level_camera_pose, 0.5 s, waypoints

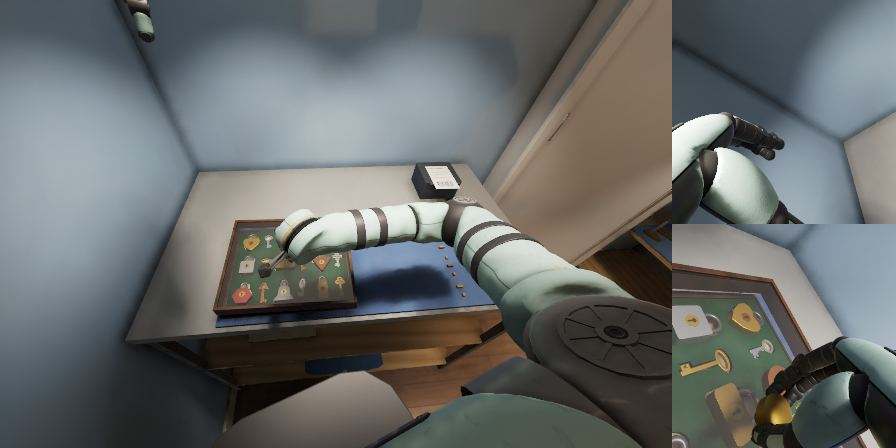R -99 492 332, 0 100 3, -47 -3 88, 20, tips 13 22 104, 20 54 105, 6 55 106. L -194 49 320, -18 98 7, 47 15 -87, 81, tips 13 10 103, 18 -89 104, 3 -90 105. Base. Head -22 45. Camera 564, 2 76 66, 100 -3 0
R475623333500600503453497588020t500500500i500500500m500500500 L452512330482598507547515413081t500500500i500500500m500500500 B500500500 E500500

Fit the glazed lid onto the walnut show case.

R475624333501600503451498587006t500518494i498490497m500491496 E502500
